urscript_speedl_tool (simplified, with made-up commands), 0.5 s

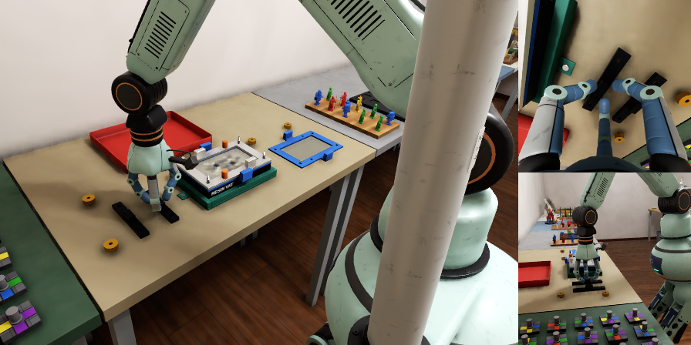R -186 484 599, 2 100 2, -71 3 -70, 27, tips 0 -21 146, 19 11 146, -19 11 146. Base. Camera 509, 4 55 83, 100 -8 0

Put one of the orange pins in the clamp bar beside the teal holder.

speedl(in_tool([-0.013, -0.066, -0.124, -0.02, 0.00, 0.22]), a=5)
rq_move(221)
set_thumb([0.000, -0.005, 0.005])
set_index([0.009, 0.004, 0.007])
set_middle([-0.009, 0.005, 0.007])
set_base([0.000, 0.000, 0.000])
